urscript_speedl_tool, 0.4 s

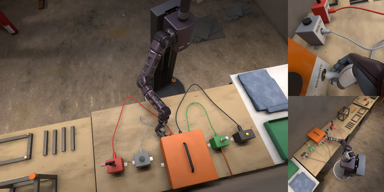R 96 1221 275, 45 63 -63, -83 56 -3, 12, tips 10 26 104, 20 50 106, 6 50 106, -8 36 47, -18 35 42. Base. Camera 2123, -3 90 44, 100 3 0

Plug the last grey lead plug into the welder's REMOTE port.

speedl(in_tool([0.013, -0.012, 0.014, 0.00, 0.00, 0.00]), a=5)
rq_move(255)
set_thumb([0.010, 0.052, -0.050])
set_index([-0.006, -0.029, -0.020])
set_middle([-0.001, -0.030, -0.023])
set_ring([0.000, 0.000, 0.000])
set_little([0.000, 0.000, 0.000])
set_base([0.000, 0.000, 0.000])
